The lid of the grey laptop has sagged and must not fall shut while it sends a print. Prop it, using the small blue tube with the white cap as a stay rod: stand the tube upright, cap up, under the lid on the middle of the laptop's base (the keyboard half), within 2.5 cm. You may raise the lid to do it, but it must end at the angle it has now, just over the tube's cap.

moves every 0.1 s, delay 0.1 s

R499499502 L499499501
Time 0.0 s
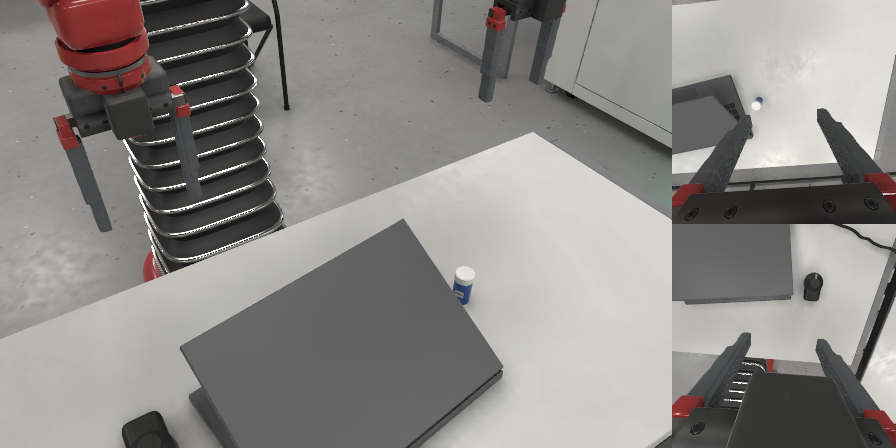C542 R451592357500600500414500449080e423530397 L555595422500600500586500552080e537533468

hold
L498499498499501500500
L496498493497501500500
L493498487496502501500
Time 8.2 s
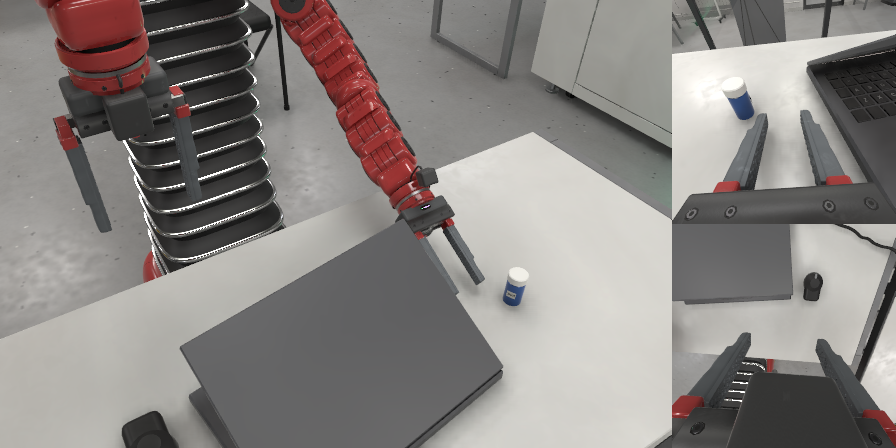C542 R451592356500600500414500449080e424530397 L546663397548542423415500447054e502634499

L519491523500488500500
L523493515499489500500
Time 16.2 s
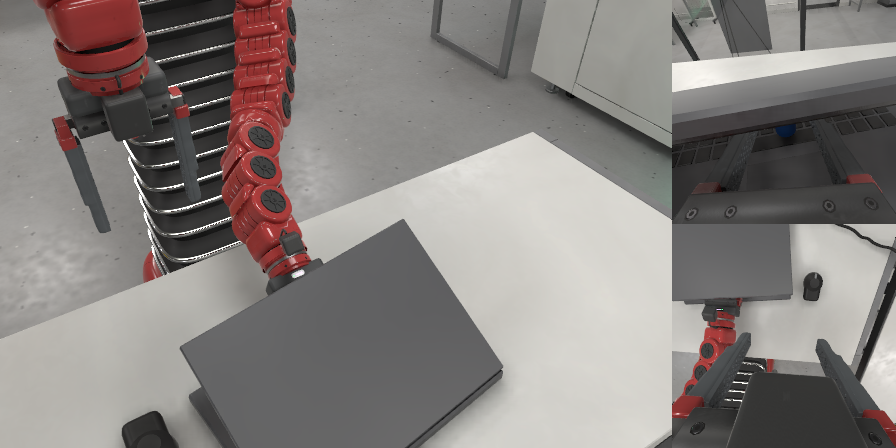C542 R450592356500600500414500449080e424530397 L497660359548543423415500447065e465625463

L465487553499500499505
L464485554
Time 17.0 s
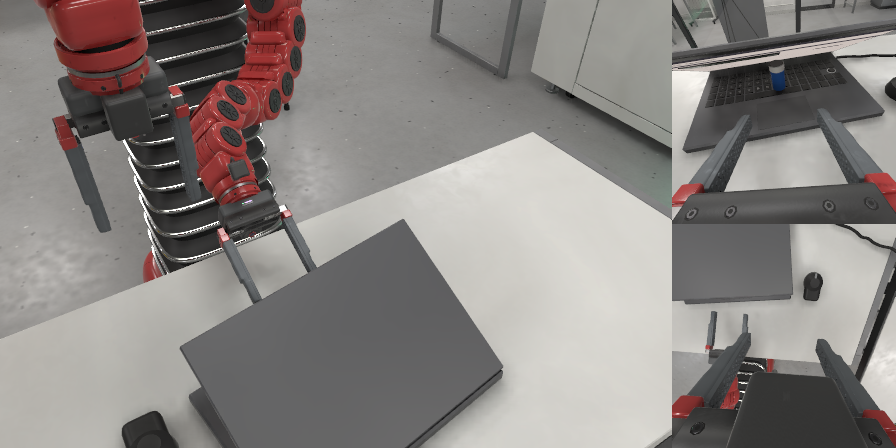C542 R450592356500600500414500449080e424530397 L478652386547543423415500448080e457633487

L496496505
hold
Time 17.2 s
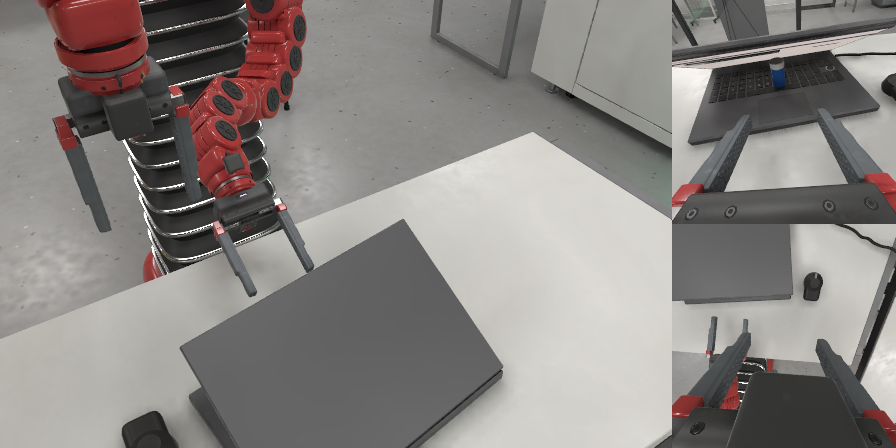C542 R450592356500600500414500449080e424530397 L477651388547543423415500447080e456633487

hold
hold
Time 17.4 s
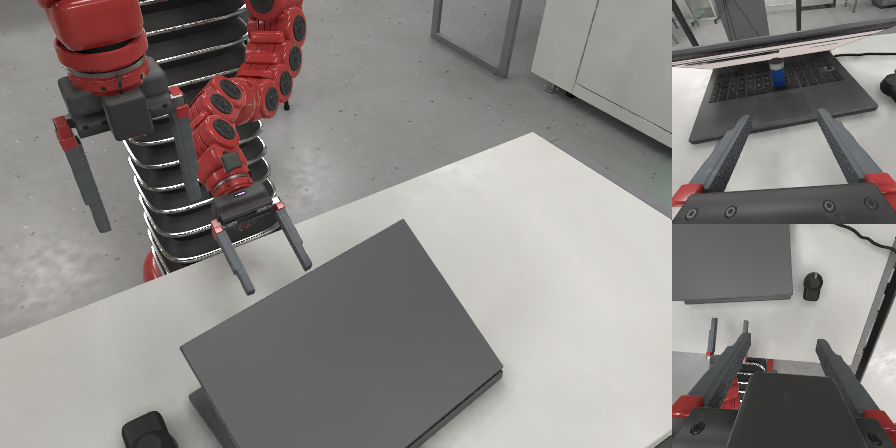C542 R450592356500600500414500449080e424530397 L476651388548543423415500447080e456633487

hold
hold
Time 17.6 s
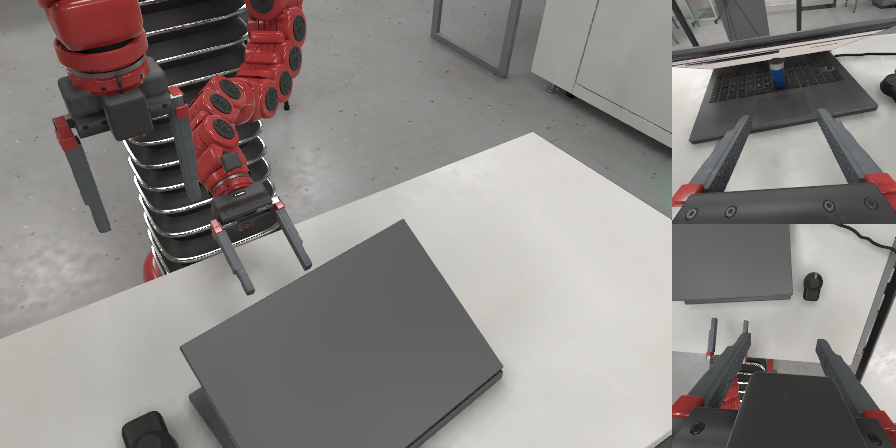C542 R450592356500600500414500449080e424530397 L476651388548543423415500447080e456633487

hold
hold
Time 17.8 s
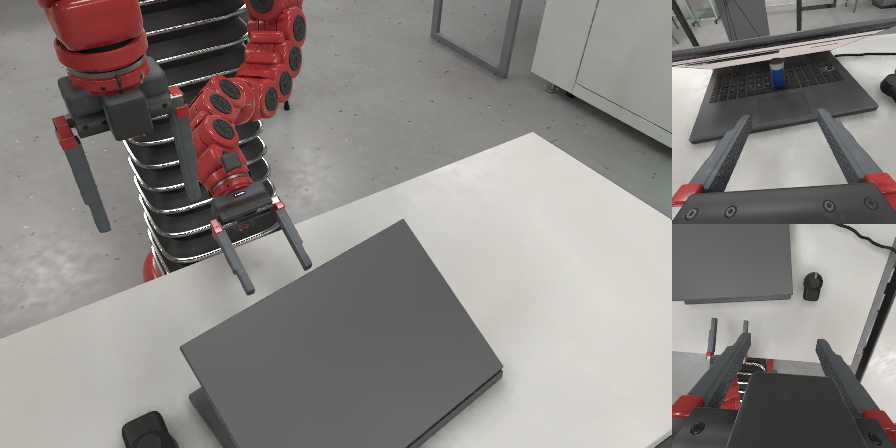C542 R450592356500600500414500449080e424530397 L476651388548543423415500447080e456633487

hold
hold
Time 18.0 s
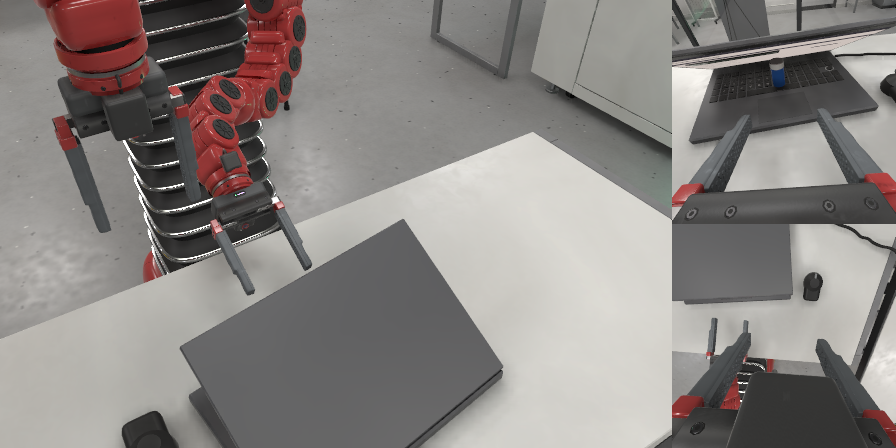C542 R450592356500600500414500449080e424530397 L476651388548543423415500447080e456633487

hold
hold
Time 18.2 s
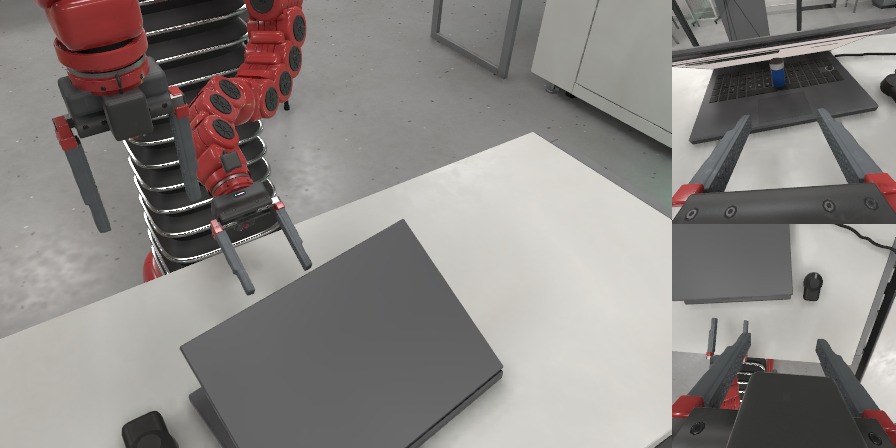C542 R450592356500600500414500449080e424530397 L476651388548543423415500447080e456633487

hold
hold
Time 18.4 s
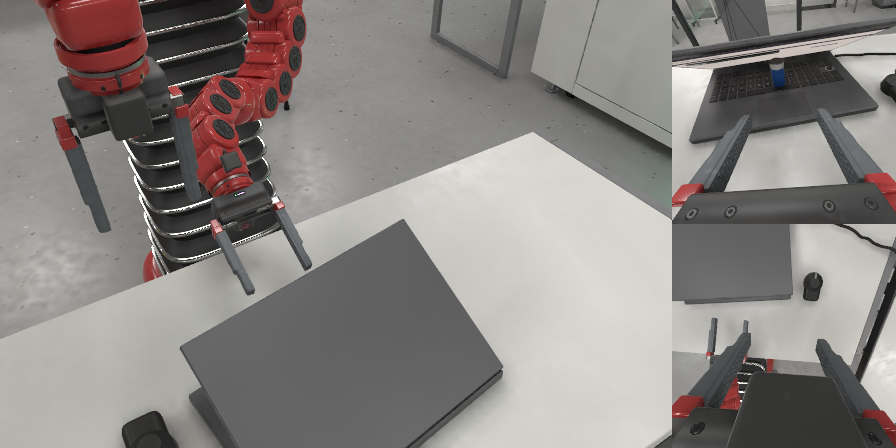C542 R450592356500600500414500449080e424530397 L476651388548543423415500447080e456633487

hold
hold
